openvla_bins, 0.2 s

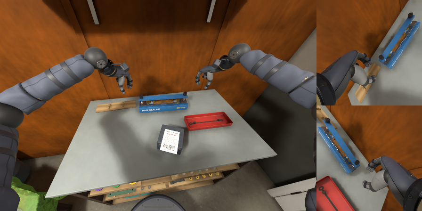R 258 -122 618, 0 73 68, -52 -58 63, 38, tips 15 21 124, 24 73 126, 7 74 125, -10 40 66, -21 39 60. L -175 -91 582, 0 73 68, -32 65 -69, 38, tips 15 -20 125, 24 -73 125, 6 -73 125, -10 -40 66, -21 -39 60. Base. Head 0 43. Camera 543, 0 -73 -68

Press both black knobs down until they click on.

done
